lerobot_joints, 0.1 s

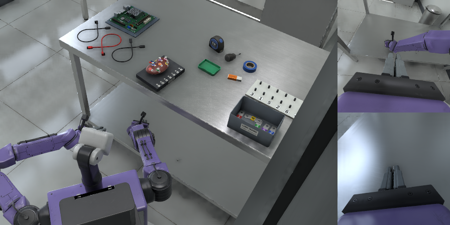R joints 83 1 -4 44 -106 -29 -35, 731 -366 218, 69 -44 -57, -53 -85 0, 8. L joints 100 33 79 116 47 37 39, 498 -92 529, 45 -72 -53, -85 -53 1, 8. Torso joints 228. Camera -596 -8 1913, 61 -24 -76, -32 -95 4
{"right_j1.pos": 83.0, "right_j2.pos": 1.4, "right_j3.pos": -3.5, "right_j4.pos": 44.0, "right_j5.pos": -106.3, "right_j6.pos": -28.8, "right_j7.pos": -34.7, "right_grip.pos": 9, "left_j1.pos": 100.5, "left_j2.pos": 33.2, "left_j3.pos": 79.1, "left_j4.pos": 115.8, "left_j5.pos": 46.7, "left_j6.pos": 36.9, "left_j7.pos": 38.7, "left_grip.pos": 9, "t1.pos": 228.5}

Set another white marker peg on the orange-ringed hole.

{"right_j1.pos": 86.0, "right_j2.pos": 1.1, "right_j3.pos": -4.0, "right_j4.pos": 48.0, "right_j5.pos": -107.8, "right_j6.pos": -29.0, "right_j7.pos": -32.5, "right_grip.pos": 0, "left_j1.pos": 100.5, "left_j2.pos": 33.2, "left_j3.pos": 79.1, "left_j4.pos": 115.8, "left_j5.pos": 46.7, "left_j6.pos": 36.9, "left_j7.pos": 38.7, "left_grip.pos": 10, "t1.pos": 228.5}
